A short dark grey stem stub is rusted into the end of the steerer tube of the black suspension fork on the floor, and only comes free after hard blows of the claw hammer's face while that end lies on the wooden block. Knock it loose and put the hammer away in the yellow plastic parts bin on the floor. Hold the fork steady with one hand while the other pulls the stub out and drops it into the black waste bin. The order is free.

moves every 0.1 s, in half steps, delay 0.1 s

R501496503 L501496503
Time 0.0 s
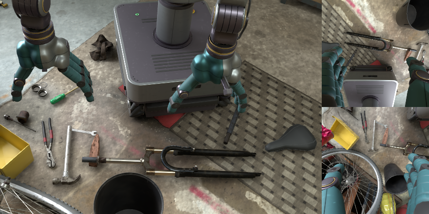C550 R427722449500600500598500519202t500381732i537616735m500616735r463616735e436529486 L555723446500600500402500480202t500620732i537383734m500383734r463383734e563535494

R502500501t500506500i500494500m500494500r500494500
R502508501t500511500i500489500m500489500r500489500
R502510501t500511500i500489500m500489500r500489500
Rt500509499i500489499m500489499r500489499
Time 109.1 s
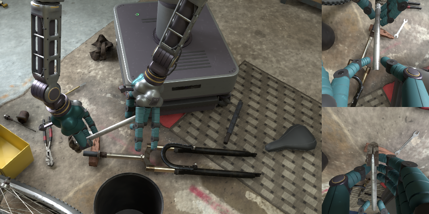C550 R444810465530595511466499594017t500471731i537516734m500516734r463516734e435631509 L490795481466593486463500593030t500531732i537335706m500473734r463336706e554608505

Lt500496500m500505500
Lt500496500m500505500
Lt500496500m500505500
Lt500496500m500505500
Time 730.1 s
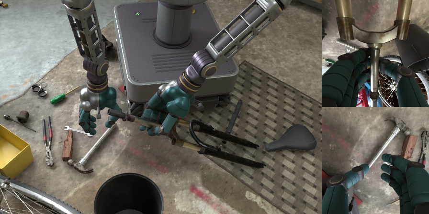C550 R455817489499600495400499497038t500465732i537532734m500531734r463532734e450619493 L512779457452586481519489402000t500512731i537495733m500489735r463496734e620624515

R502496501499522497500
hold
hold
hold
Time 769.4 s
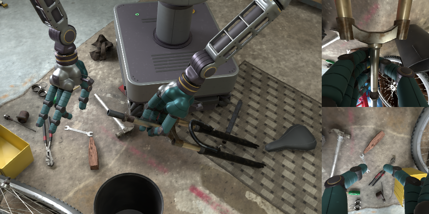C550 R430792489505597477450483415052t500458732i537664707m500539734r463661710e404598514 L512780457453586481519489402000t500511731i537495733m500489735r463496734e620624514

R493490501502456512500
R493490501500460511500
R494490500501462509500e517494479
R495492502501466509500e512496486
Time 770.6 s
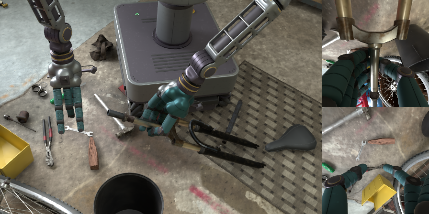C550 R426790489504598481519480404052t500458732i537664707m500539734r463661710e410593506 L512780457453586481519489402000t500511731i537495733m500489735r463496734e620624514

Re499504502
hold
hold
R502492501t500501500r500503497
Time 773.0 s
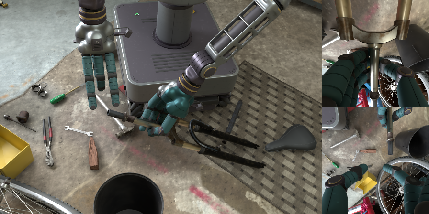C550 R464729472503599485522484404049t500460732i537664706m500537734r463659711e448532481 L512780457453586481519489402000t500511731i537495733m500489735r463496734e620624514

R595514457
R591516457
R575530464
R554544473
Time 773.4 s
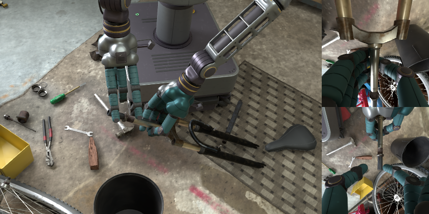C550 R483733462503599485522485404049t500460732i537664706m500537734r463659711e469536475 L512780457453586481519489402000t500511731i537495733m500489735r463496734e620625514

R529556482
R512558487
R500550494
R500538496
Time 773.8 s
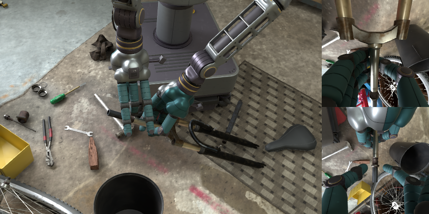C550 R491744458502599486523486404049t500460732i537664706m500537734r463659711e478547472 L512780457453586481519489402000t500511731i537495733m500489735r463496734e620625514

R501518498
hold
hold
hold
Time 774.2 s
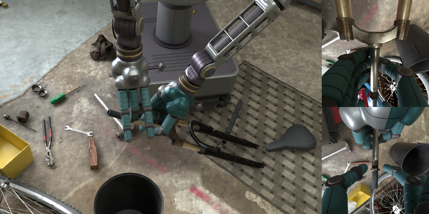C550 R491749457503599485523485404049t500460732i537664706m500537734r463659711e478553471 L512780457453586481519489402000t500511731i537495733m500489735r463496734e620625514

hold
R499514497t500501500r500505495
R498530495t500504499i500497503m500495499r500503497
R499540493t500502500i500500501m500499500r500505495
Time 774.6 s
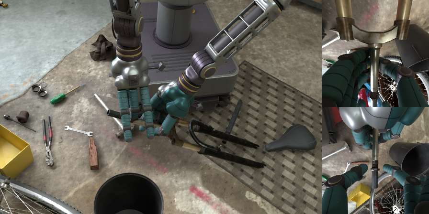C550 R491750456503599484523484404049t500460732i537664706m500537734r463659711e477553471 L512779457453586481519489402000t500511731i537495733m500489735r463496734e620624514

R500536494t500502499i500499501m500497499r500505495
R502528496t500506499i500495504m500492498r500502498
R503520499t500501500i500500499m500499500r500507494e496530500
R501508498t500503500i500501499m500496500r500505496
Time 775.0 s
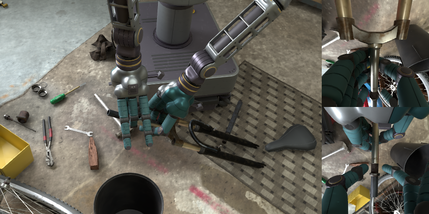C550 R491759455503599485523485404042t500463731i537660710m500533733r463656713e478562471 L512780457453586481519489402000t500511731i537495733m500489735r463496734e620625514

Rt500497501i500508493m500504502r500506494
Rr500504496
Rt500501501m500500501
Rt500504500m500496500
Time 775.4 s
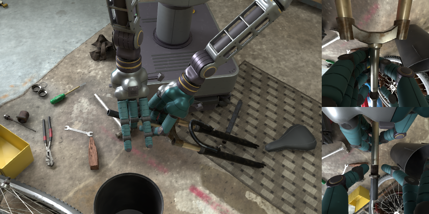C550 R491760455503599485523484404041t500464732i537660711m500533734r463661709e477563471 L512779457453586481519489402000t500511731i537495733m500489735r463496734e620625514

hold
Rt500505500m500495500
Rt500505500m500496500
Rm500496500
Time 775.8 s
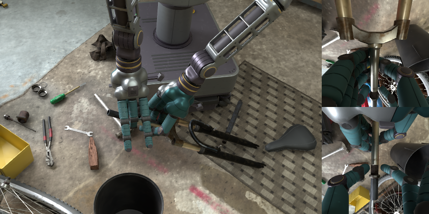C550 R491760455503599485523484404033t500467732i537661709m500529734r463664707e476563471 L512780457453586481519489402000t500511731i537495733m500489735r463496734e620625514

Rt500505500m500495500
Rt500505500m500496500
Rt500499500m500496500
Rt500499500m500495500
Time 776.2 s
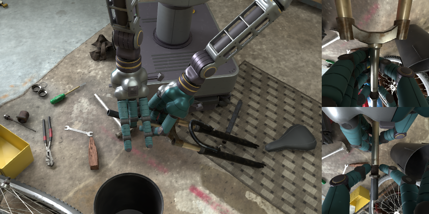C550 R491760455503599485523484404023t500472732i537661709m500524734r463664707e476563471 L512780457453586481519489402000t500511731i537495733m500489735r463496734e620625514

Rt500507498i500501499m500491497r500497503
Rt500515494i500496503m500482492r500490508
R501496503t500522492i500491507m500474488
Rt500520492i500489509r500490508
Ri500492506m500474489r500490507
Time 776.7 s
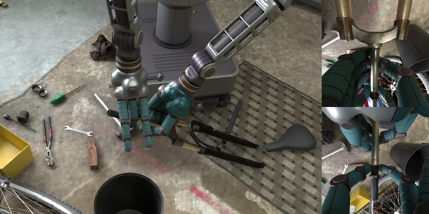C550 R491760455503599485523484404019t500474731i537654716m500521734r463656713e476564471 L512779457453586481519489402000t500511731i537495733m500489735r463496734e620625514

Ri500496503r500490507
Ri500497502r500489507
Ri500498501r500489507
Rt500510497i500499500m500486495r500497502
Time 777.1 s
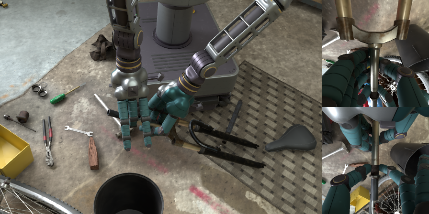C550 R491760455503599484523484404019t500474731i537644723m500521734r463645721e476564471 L512779457453586481519489402000t500511731i537495733m500489735r463496734e620625514

Rt500501500i500502499m500499500r500506496
Rt500499500i500501500m500501500r500508495
Rt500498500i500499501m500501500
Rt500498499i500499500m500501499
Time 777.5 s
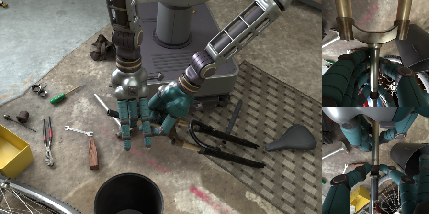C550 R491760455503599484523484404022t500473732i537645722m500523734r463645721e476563471 L512779457453586481519489402000t500511731i537495733m500489735r463496734e620625514

Rt500498499i500501499m500502499
Rt500497499m500503499
hold
R499498502t500499500i500510494m500503500r500503498
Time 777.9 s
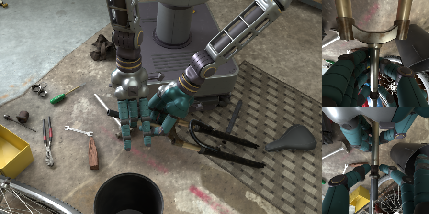C550 R491760455503599485523484404027t500470731i537639727m500525733r463647720e476563471 L512780457453586481519489402000t500511731i537495733m500489735r463496734e620625514

R497500501t500500501i500508494m500503501r500510493
R497502501t500503501i500524481m500498501r500517487
hold
Rt500504500
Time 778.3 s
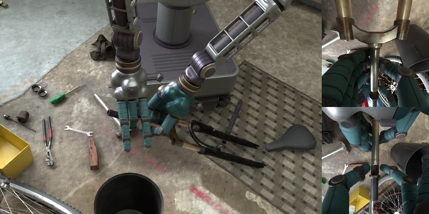C550 R490761455503599485523484404029t500470732i537654715m500527734r463660711e476564471 L512780457453586481519489402000t500511731i537495733m500489735r463496734e620625514

Rt500505500m500496500
Rt500505500m500496500
Rt500499500m500496500
Rt500503499m500496499
Rt500510496i500494505m500485494r500496503
Rt500518493i500490508m500476489r500491508
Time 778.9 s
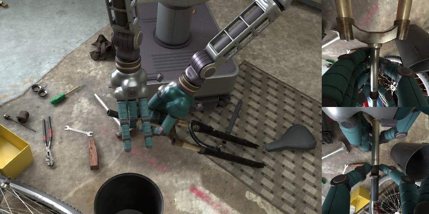C550 R490761455503599484523484404021t500473732i537664707m500522735r463664707e476564471 L512780457453586481519489402000t500511731i537495733m500489735r463496734e620625514

Rt500519493i500490508m500473488r500489509
Ri500490508m500473488r500490508
Rt500518493i500490507r500487509
R500494500i500489507r500493505
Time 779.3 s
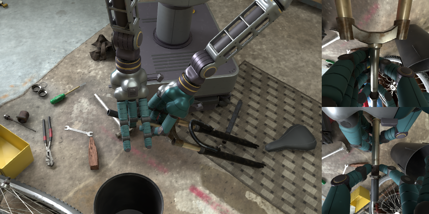C550 R490761455503599485522484404017t500476731i537653715m500521734r463651718e476564471 L512779457453586481519489402000t500511731i537495733m500489735r463496734e621625514

Ri500489507r500497502
Ri500489507
Ri500489506r500503498
R502492501i500489506
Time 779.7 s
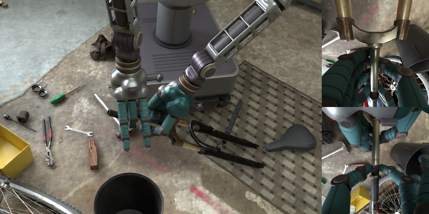C550 R490761455503599485522484404017t500476731i537640724m500521734r463639726e476564471 L512779457453586481519489402000t500511731i537495733m500489735r463496734e620625514

R504490502i500490505r500503498
R504488502i500491504
R504488502
R504488502
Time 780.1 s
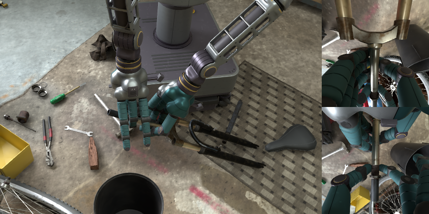C550 R491761455503599485522484404017t500476731i537628731m500521734r463639726e477564471 L512779457453586481519489402000t500511731i537495733m500489735r463496734e621625514

R504488502
hold
hold
R502490501
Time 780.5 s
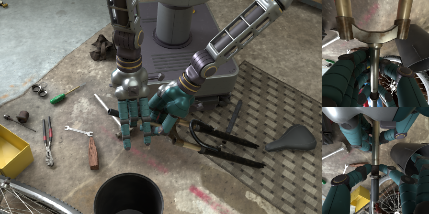C550 R491760455503599485522484404017t500476731i537625732m500521734r463639726e477563471 L512779457453586481519489402000t500511731i537497733m500488735r463498733e621625514

hold
hold
L501496503
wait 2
L501494503
hold
L501496503
hold
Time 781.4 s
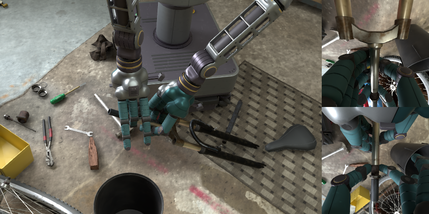C550 R491760455503599485522484404017t500476731i537625732m500521734r463639726e477563471 L512779457453586481519489402000t500511731i537498732m500488735r463499732e621625514

Lt500485492m500512495
Lm500511495
Lt500486492
Lt500493496i500501500m500506498r500503499
Lt500502499i500501500m500499500r500501500
Lt500504500i500499500m500496501r500499500
Lt500504500i500498500m500495501r500498500
Lt500504500i500497500m500496501r500497500
